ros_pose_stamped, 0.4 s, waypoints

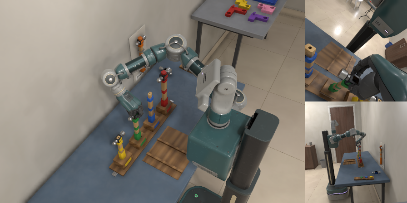R 454 -11 258, 0 0 -100, -100 -2 0, 20, tips 16 27 124, 24 62 125, 7 62 125, -10 43 56, -22 42 51. Base. Camera -132 639 1304, 40 -54 -74, -83 -55 -4
pose: {position: {x: 0.4535, y: -0.0112, z: 0.2582}, orientation: {x: 0.715, y: -0.699, z: 0.003, w: 0.000}}
gripper: {position: 0.0198}
thumb: {thumb_x: 0.0158, thumb_y: 0.0268, thumb_z: 0.1242}
index: {index_x: 0.0241, index_y: 0.0617, index_z: 0.1254}
middle: {middle_x: 0.0071, middle_y: 0.0616, middle_z: 0.1250}
ring: {ring_x: -0.0101, ring_y: 0.0431, ring_z: 0.0556}
little: {little_x: -0.0221, little_y: 0.0421, little_z: 0.0506}
base: {forward: 0.0000, left: 0.0000, turn_left: 0.000}

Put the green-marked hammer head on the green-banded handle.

pose: {position: {x: 0.4530, y: -0.0114, z: 0.2492}, orientation: {x: 0.715, y: -0.699, z: 0.006, w: 0.002}}
gripper: {position: 0.0053}
thumb: {thumb_x: 0.0187, thumb_y: 0.0517, thumb_z: 0.1163}
index: {index_x: 0.0218, index_y: 0.0493, index_z: 0.1213}
middle: {middle_x: 0.0060, middle_y: 0.0500, middle_z: 0.1199}
ring: {ring_x: -0.0102, ring_y: 0.0434, ring_z: 0.0555}
little: {little_x: -0.0217, little_y: 0.0421, little_z: 0.0505}
base: {forward: 0.0000, left: -0.0001, turn_left: 0.000}
